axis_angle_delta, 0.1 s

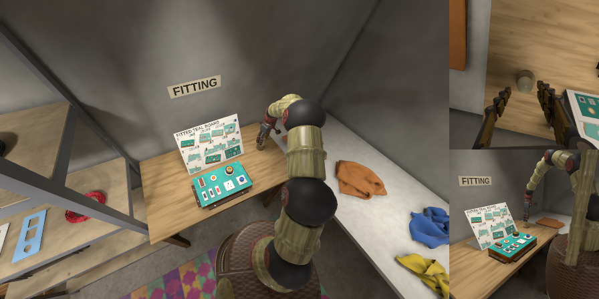R 721 -141 98, 9 -1 -100, -57 82 -6, 63. Base. Camera 50 184 914, 59 -5 -80, -8 -100 0

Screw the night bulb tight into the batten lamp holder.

position: 0.0 -0.1 -2.0; rotation: 0.17 0.98 0.00 5.1
base: 0.0 0.0 0.0
